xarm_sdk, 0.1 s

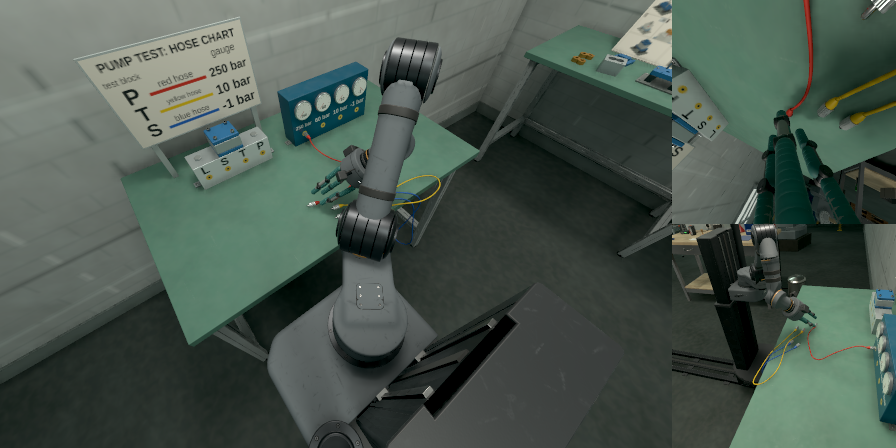R 471 -180 856, 45 52 -73, -47 -55 -69, 37. Base. Camera -4 126 1518, 44 -34 -83, -61 -79 0
arm.set_servo_cartesian([470.9, -180.1, 856.4, -136.6, -0.2, -40.9])
arm.set_gripper_position(244)
base.move(0.0, 0.0, 0.0)

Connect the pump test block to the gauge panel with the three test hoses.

arm.set_servo_cartesian([472.8, -178.4, 852.4, -136.9, -0.2, -40.4])
base.move(0.1, 0.0, 0.0)
